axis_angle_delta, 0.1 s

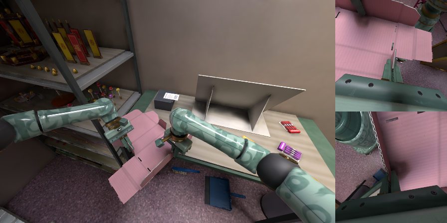R 433 36 31, -9 6 -99, 55 83 0, 3. L 416 238 37, -33 -51 -79, -83 56 -1, 2. Base. Head 11 43. Camera 159 16 547, 71 14 -69, 19 -98 0

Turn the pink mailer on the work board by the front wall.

right position: 0.0 -0.1 0.0; rotation: -0.91 -0.26 -0.33 0.2; gripper: 0.0
left position: -0.4 -0.5 0.5; rotation: 0.86 -0.52 -0.04 13.2; gripper: 0.0
base: 0.0 0.0 0.0
